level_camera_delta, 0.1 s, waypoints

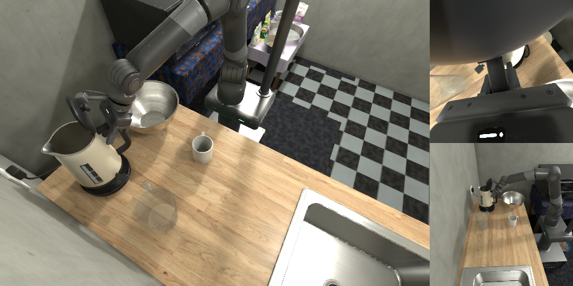R -317 578 379, -45 83 -32, -59 0 81, 24. Camera 772, 4 84 54, 100 -5 0

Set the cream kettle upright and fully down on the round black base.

R499516501500499500476
